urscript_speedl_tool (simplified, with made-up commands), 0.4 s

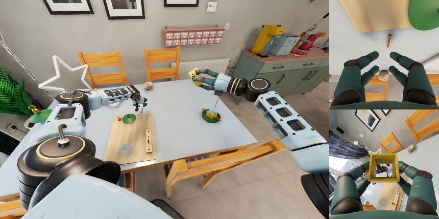R 161 260 469, -76 14 63, 52 71 47, 51, tips 19 -34 131, 19 33 131, -19 33 131, -19 -34 131. L -184 580 650, 4 86 50, -100 4 1, 22, tips 18 20 131, 19 -19 131, -19 -19 131, -19 19 131. Base. Head 34 45. Camera 683, 0 70 71, 100 0 0

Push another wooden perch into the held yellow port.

right: speedl(in_tool([0.000, 0.000, 0.000, 0.00, 0.00, 0.00]), a=5)
right: rq_move(173)
right: set_thumb([0.000, 0.000, 0.000])
right: set_index([0.000, 0.000, 0.000])
right: set_middle([0.000, 0.000, 0.000])
right: set_ring([0.000, 0.000, 0.000])
left: speedl(in_tool([0.029, 0.016, 0.076, 0.00, -0.05, 0.09]), a=5)
left: rq_move(204)
left: set_thumb([0.000, 0.000, 0.000])
left: set_index([0.000, 0.000, 0.000])
left: set_middle([0.000, 0.000, 0.000])
left: set_ring([0.000, 0.000, 0.000])
set_base([0.000, 0.000, 0.000])
set_head([0.00, 0.00])
